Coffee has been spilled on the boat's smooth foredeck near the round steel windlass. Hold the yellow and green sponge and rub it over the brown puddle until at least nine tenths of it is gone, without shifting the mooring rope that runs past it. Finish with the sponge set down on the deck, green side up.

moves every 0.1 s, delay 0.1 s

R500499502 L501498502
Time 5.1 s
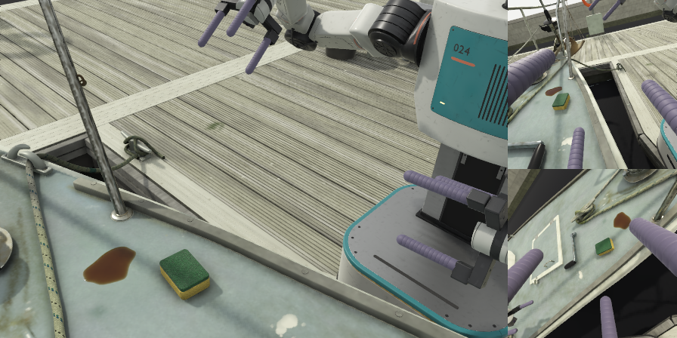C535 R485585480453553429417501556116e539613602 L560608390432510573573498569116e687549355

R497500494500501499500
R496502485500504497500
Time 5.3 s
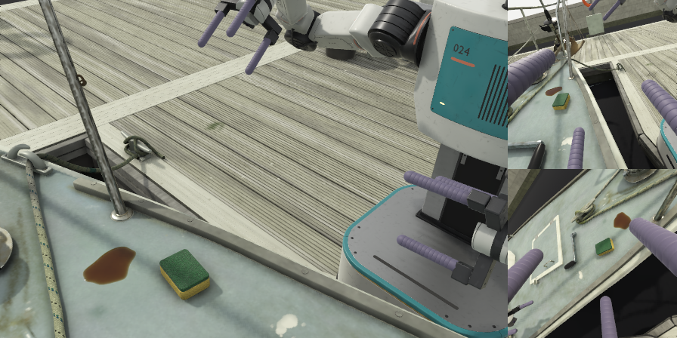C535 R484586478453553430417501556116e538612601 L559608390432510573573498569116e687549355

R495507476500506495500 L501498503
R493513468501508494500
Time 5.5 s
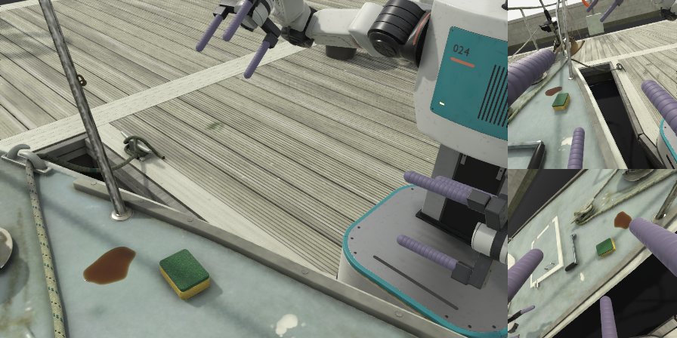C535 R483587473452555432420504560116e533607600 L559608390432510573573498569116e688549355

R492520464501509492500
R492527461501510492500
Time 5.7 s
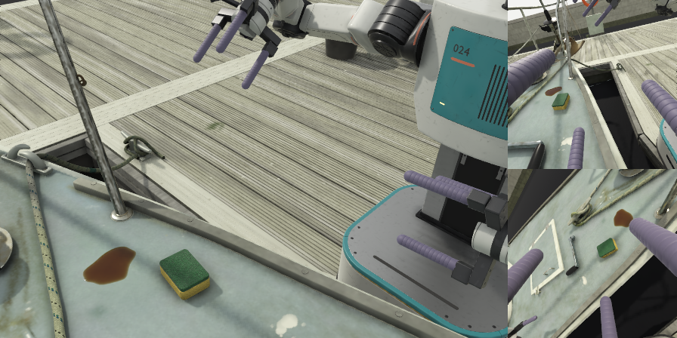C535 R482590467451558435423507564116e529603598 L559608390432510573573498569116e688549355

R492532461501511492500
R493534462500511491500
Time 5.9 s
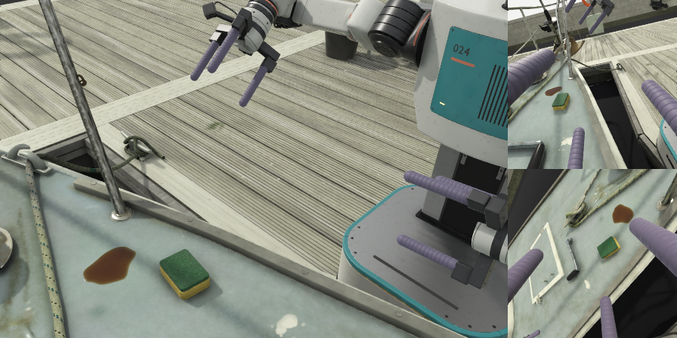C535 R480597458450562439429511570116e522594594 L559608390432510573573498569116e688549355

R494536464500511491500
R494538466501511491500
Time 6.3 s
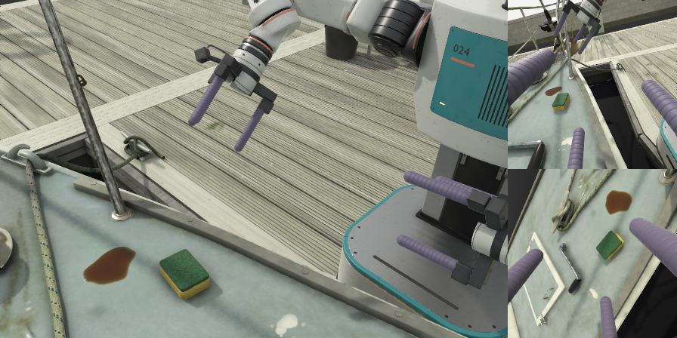C535 R476614441449569449444519581116e509576579 L559608390432510573573498569116e688549355

R493541469500511491500
R493541470500511491500e476485433
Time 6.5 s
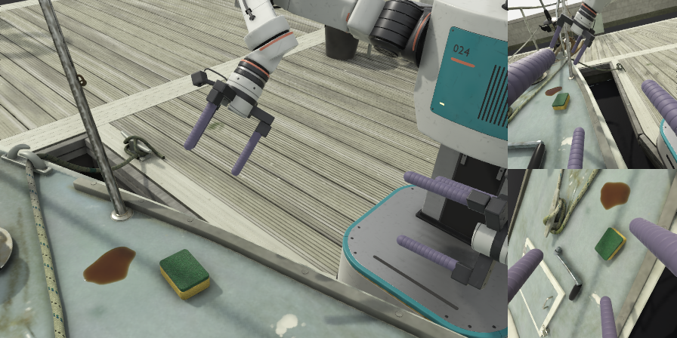C535 R475623434450573453452521585116e503570569 L559608390432510573573498569116e688549355

R493543472501511491500e478496433
R493543473501510491500e482500434
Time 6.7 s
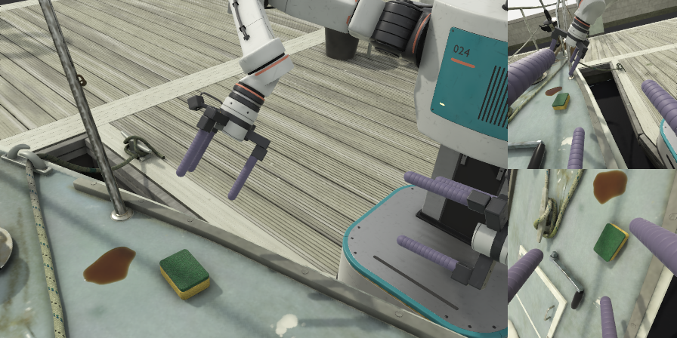C535 R473633427451576458461524589116e499568558 L559608390432510573573498569116e688549355

R492540477500509492500
R491535481500508493500
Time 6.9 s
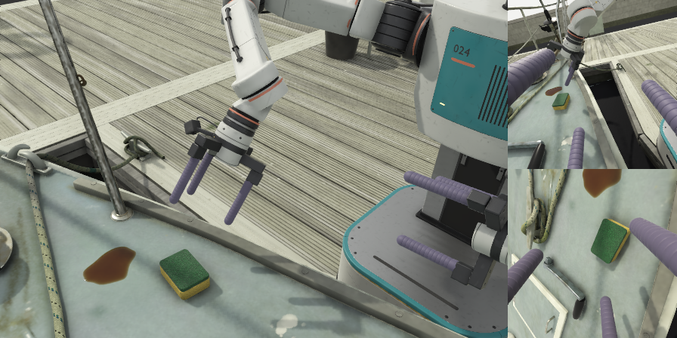C535 R471642421453580462469525592116e496568547 L559608390432510573573498569116e688549355

R492528487500507494500
R493521491500505496500
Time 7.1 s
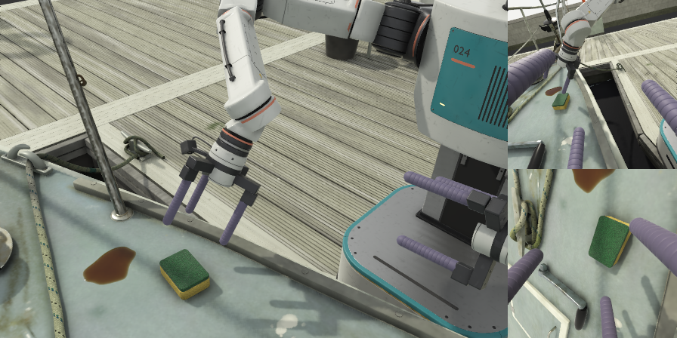C535 R469650417455582465476527593116e494570540 L559608390432510573573498569116e688549355

R495512496500503498500
R497504499
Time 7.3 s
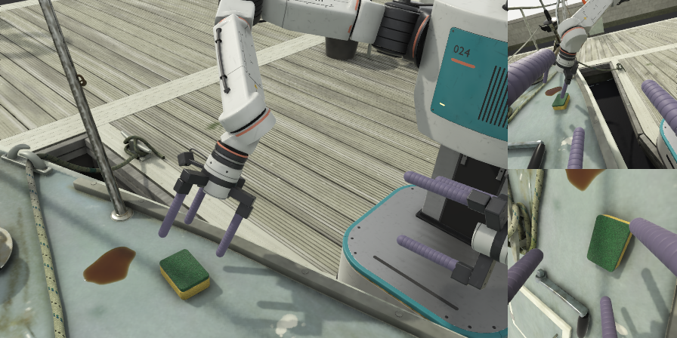C535 R468654415456584467480527594116e493571535 L559608390432510573573498569116e688549355

hold
R500498502
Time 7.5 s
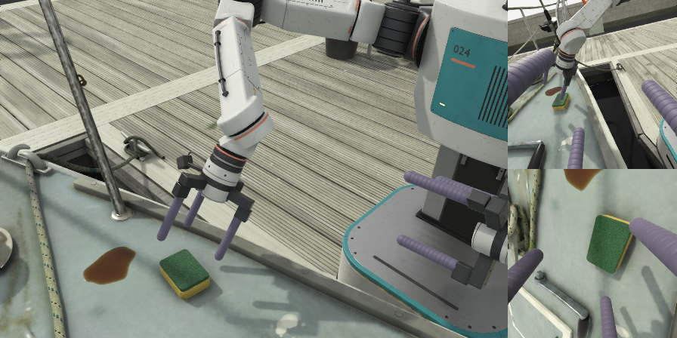C535 R468655414456584467481527594116e493572534 L559608390432510573573499569116e688549355

hold
R496504499
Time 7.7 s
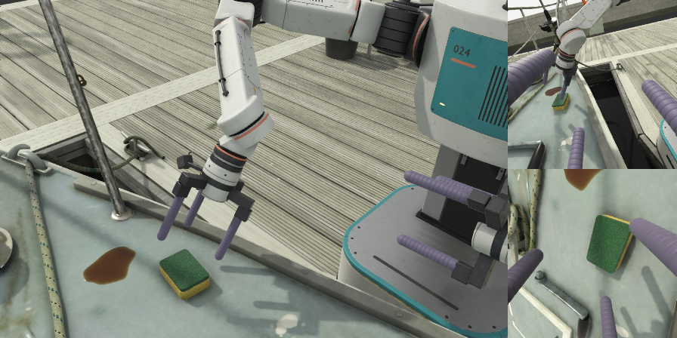C535 R468655415456584467481527594116e493572534 L559608390432510573573499569116e688549355

R490512495500501499500
R486520492
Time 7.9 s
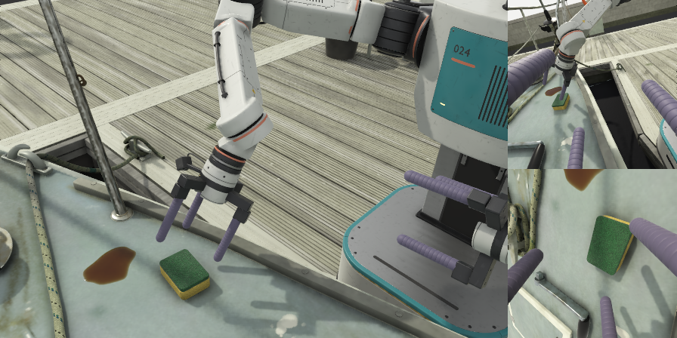C535 R467656414456584467481527594116e493572534 L560608390432510573573499569116e688549355

R485524490
R486524490
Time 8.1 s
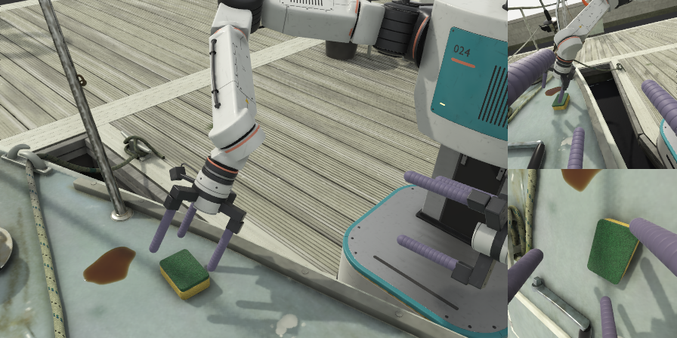C535 R463662412457584468482527595116e492574530 L559608390432510573573498569116e688549355

R488521492
R490516495
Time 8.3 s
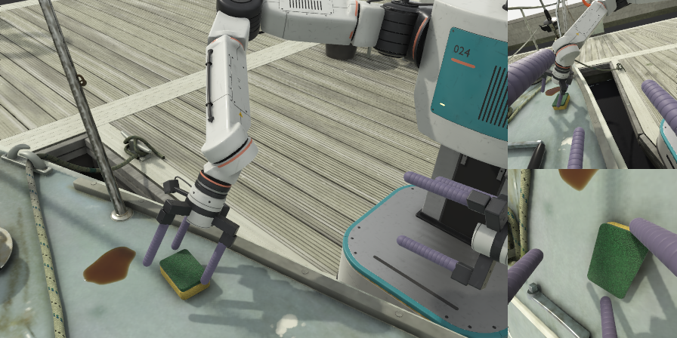C535 R460667409457584468482527595116e492577527 L559608390432510573573498569116e688549355

R493512497499500500474
R496507499
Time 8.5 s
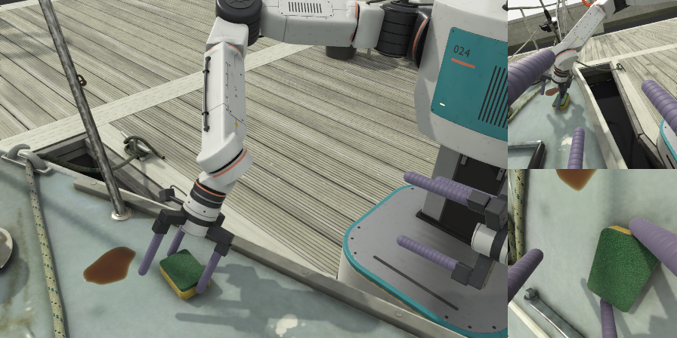C535 R458671408457584468482527595116e491579524 L559608390432510573573498569116e688549355

R500503502
R502501503
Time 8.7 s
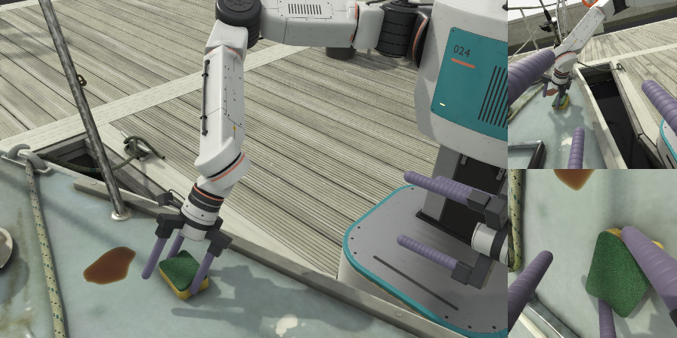C535 R458672407457584467482528594091e491580523 L559608390432510573573499569116e688549355

R502501503
hold
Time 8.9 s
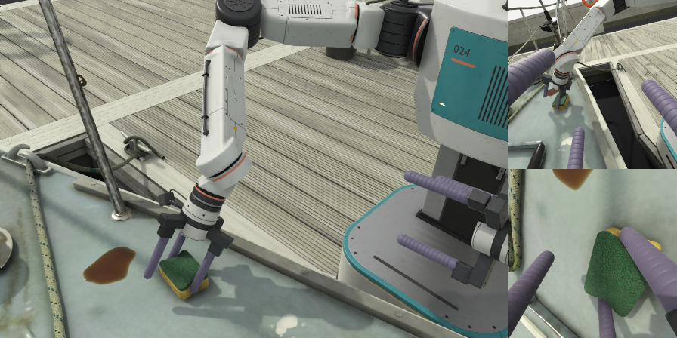C535 R458673408457584467482528594091e491580524 L559608390432510573573499569116e688549355

R501501502
hold
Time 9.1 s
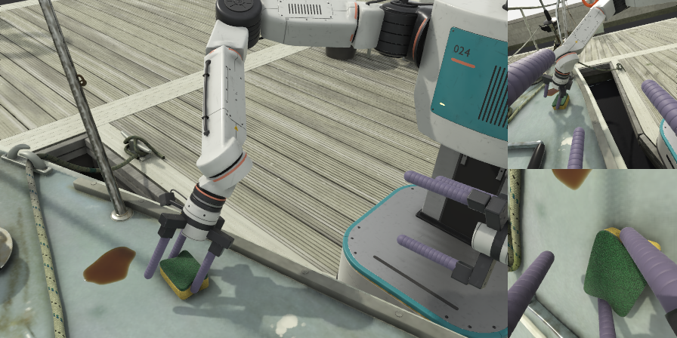C535 R458673408457584467482528594091e491580524 L559608390432510573573498569116e688549355

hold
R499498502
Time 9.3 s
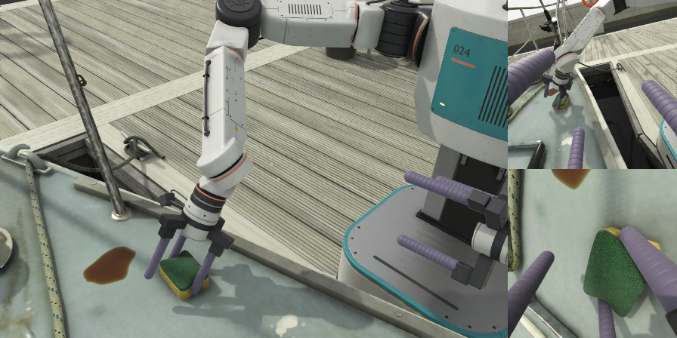C535 R458673408457584467482528594091e491580524 L559608390432510573573498569116e688549355

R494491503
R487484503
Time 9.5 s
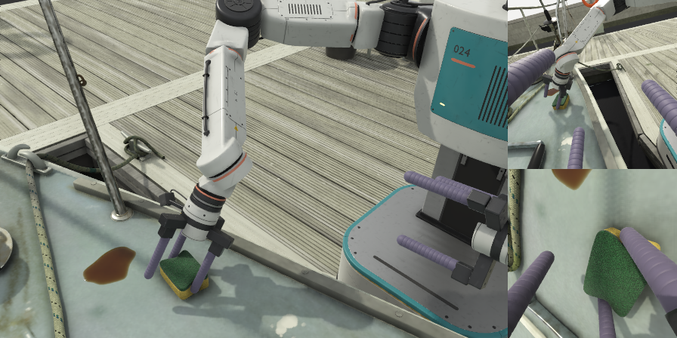C535 R458672408457584467482527594091e491580524 L559608390432510573573498569116e688549355

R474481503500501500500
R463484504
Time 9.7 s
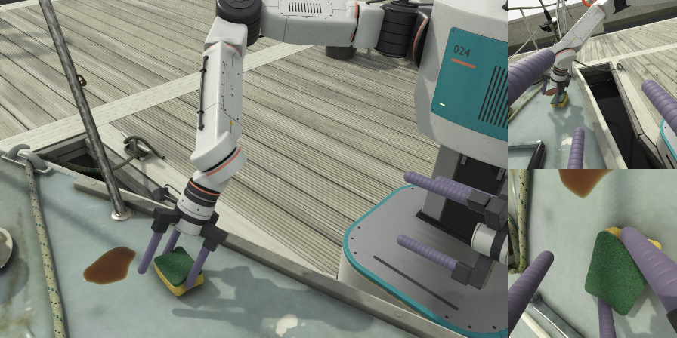C535 R454669408457584467482528594093e491579525 L559608390432510573573498569116e688549355

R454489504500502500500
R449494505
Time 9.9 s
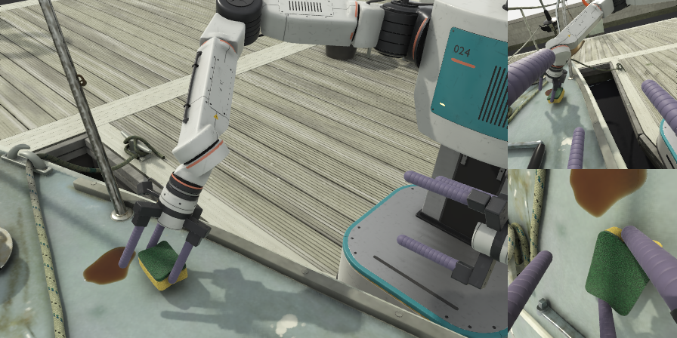C535 R445666409457584468483527595095e491578525 L559608390432510573573498569116e688549355

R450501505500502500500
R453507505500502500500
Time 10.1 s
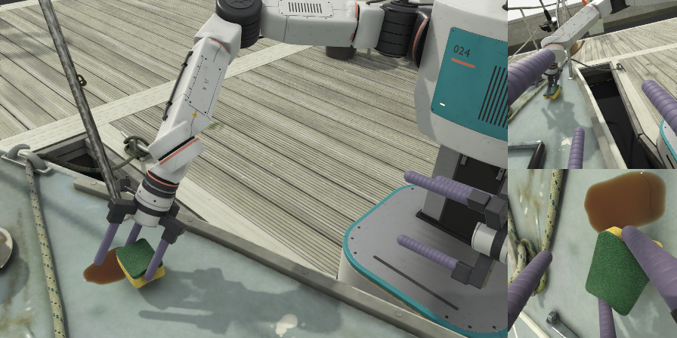C535 R434666410456584469485527595095e491579524 L559608390432510573573498569116e688549355

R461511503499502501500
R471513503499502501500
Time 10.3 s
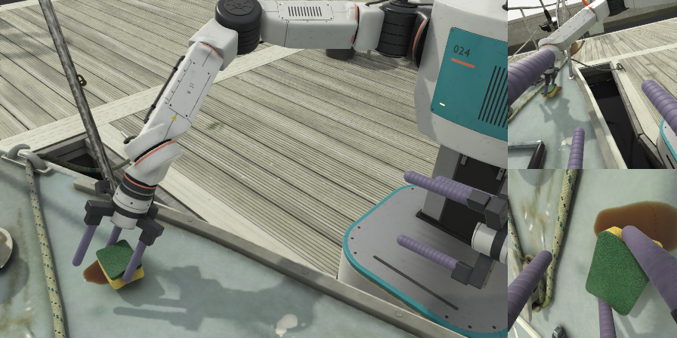C535 R424668411456585470486527595095e491581520 L559608390432510572573498569116e688549355

R482514503
R490512503
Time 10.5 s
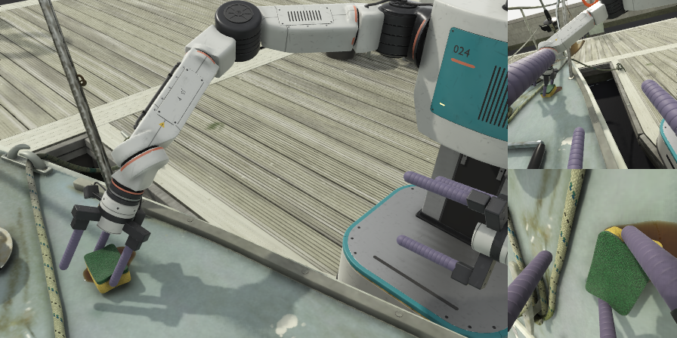C535 R417672411456584470487528595091e491585516 L559608390432510573573498569116e688549355

R496507502
hold
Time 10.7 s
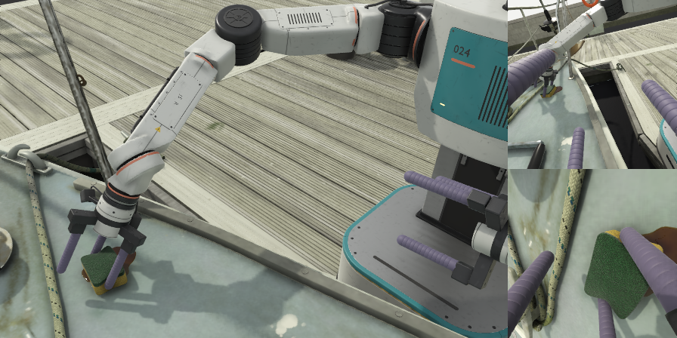C535 R417673411456584469487528595091e491586516 L560608390432510573573499569116e688549355

hold
hold
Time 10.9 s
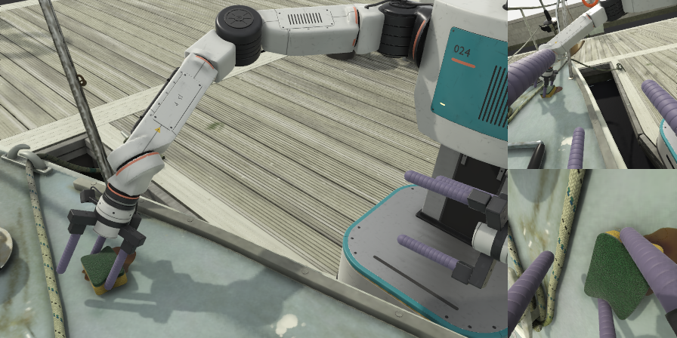C535 R416673411456584469487528595091e492587516 L560608390432510573573499569116e688549355

R501498501500500500500 L501499501
hold
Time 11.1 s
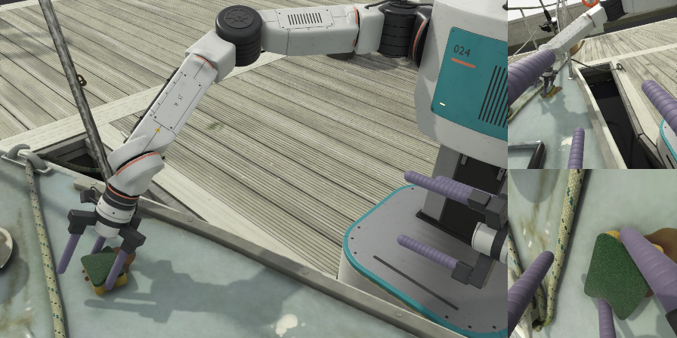C535 R416673411456584469487528595091e492587516 L560608390432510573573498569116e688549355

hold
hold
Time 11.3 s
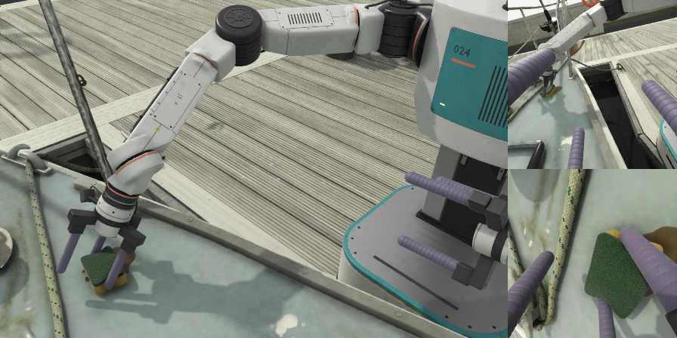C535 R417673411456584469487528595091e492586516 L560609390432510573573498569116e688549355

R501500502
R505501506
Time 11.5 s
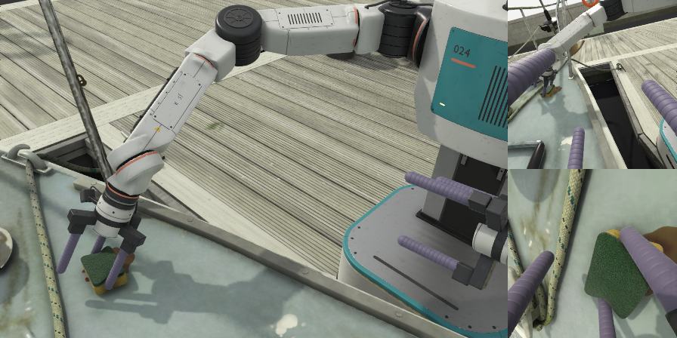C535 R417673411456584469487528595091e492586516 L560608390432510573573498569116e688549355

R515503515500501500500 L500498502
R524505523500502500500
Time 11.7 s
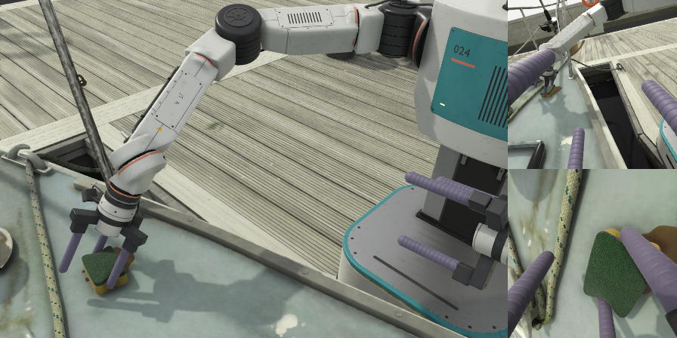C535 R418673412456584469487528595090e491586517 L560609390432510573573498569116e688549355

R525504528
R519503527
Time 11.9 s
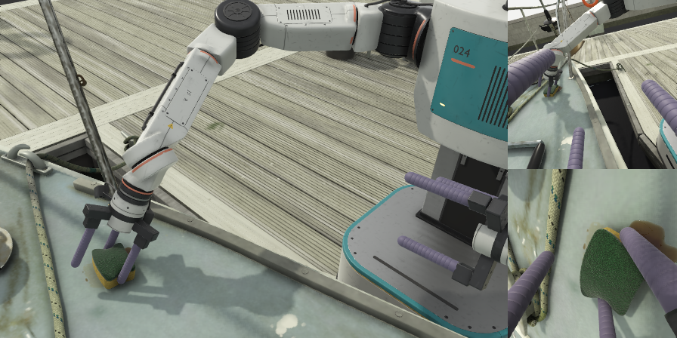C535 R423674416455584470488528595090e491585522 L560609390432509573573498569116e688549355

R508503523
R497503516
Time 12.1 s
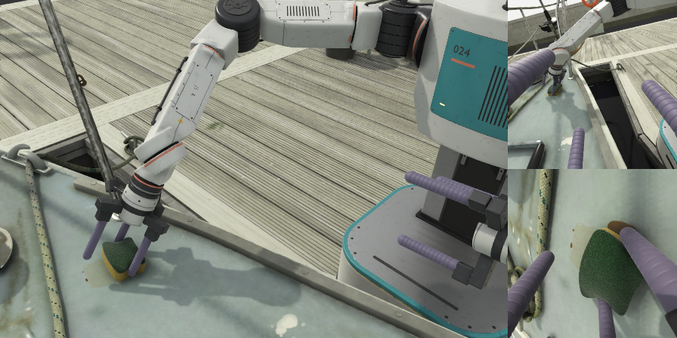C535 R426674421455584469489529595090e491584529 L560608390432510573573499569116e688549355

R485502507
R475502497
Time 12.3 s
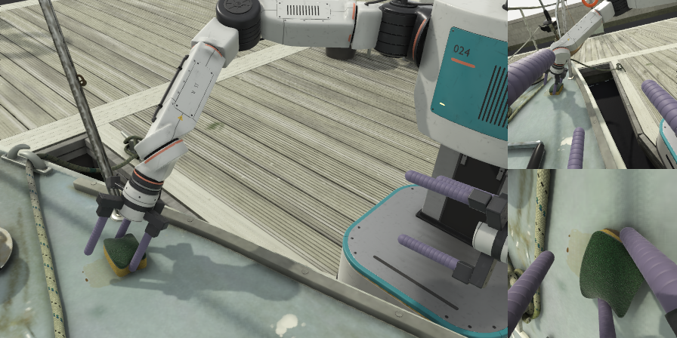C535 R425674424455584469489529595091e491584531 L560608390432510573573499569116e688549355

R469502487
R469501481
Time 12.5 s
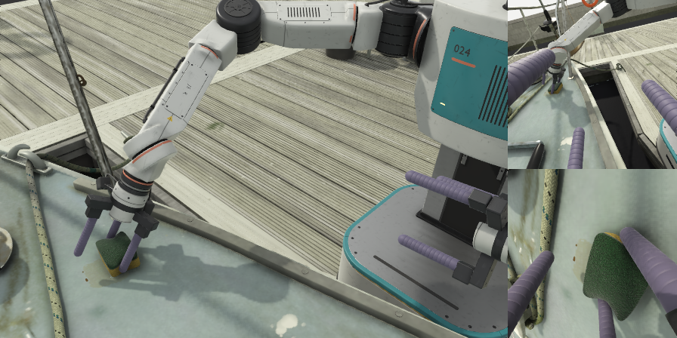C535 R419674422456584470489528595091e491585528 L560608390432510573573499569116e688549355

R473501477
R481500477
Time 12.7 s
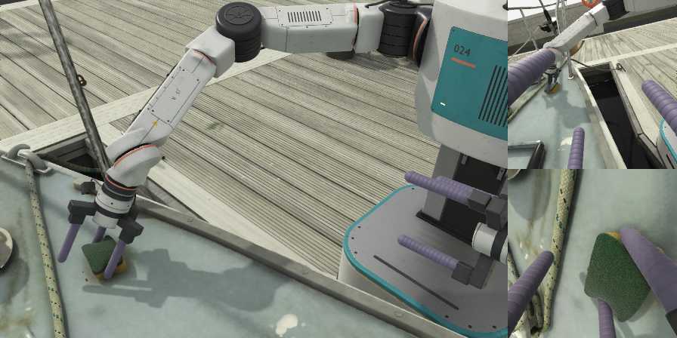C535 R412674418456585470489528595091e491586521 L560609390432510573573498568116e688549355

R494500481
R507499488
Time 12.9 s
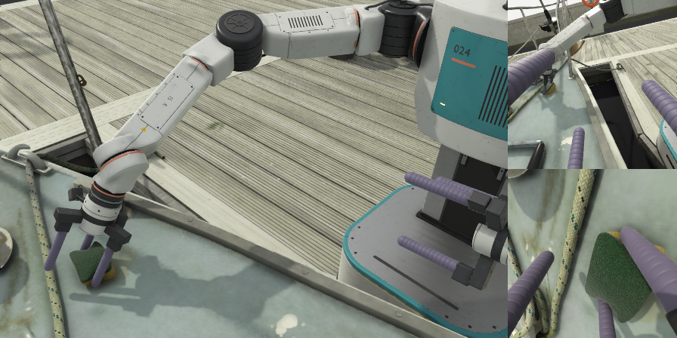C535 R409674413456585470489528596091e492588513 L560609390432510573573498569116e688549355

R518500498
R527500507
